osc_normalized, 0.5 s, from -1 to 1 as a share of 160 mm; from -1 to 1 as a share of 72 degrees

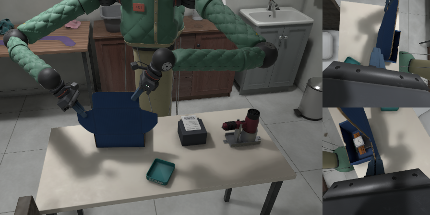R 730 -214 201, 1 57 -82, 100 -1 1, 2. L 733 16 306, 6 -57 -82, -100 -8 -2, 0. Base. Camera 1678 205 964, -80 -7 -60, -9 100 0

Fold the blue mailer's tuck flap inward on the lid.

[0.002, -0.003, -0.002, 0.000, 0.000, 0.000, 1.00, 0.034, -0.676, -0.012, -0.005, -0.005, 0.022, 1.00, 0.000, 0.000, 0.000]
